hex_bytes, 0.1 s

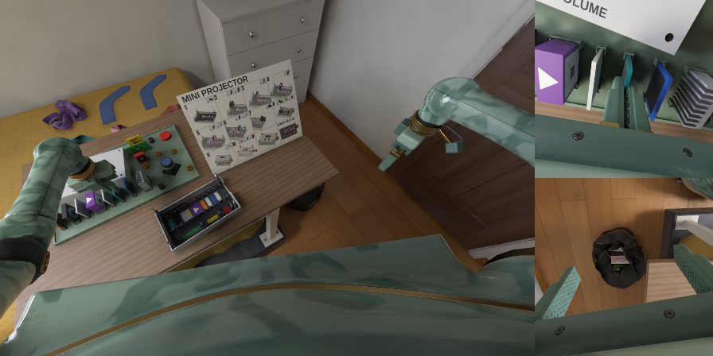R 389 485 355, 0 100 0, -75 0 -66, 110. L -533 610 300, 0 100 0, 85 0 52, 3. Base. Head -8 60. Camera 1465, 0 87 50, 100 0 0

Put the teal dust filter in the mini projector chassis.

8008008008008008000007FA803769800800800FF1800800800800800
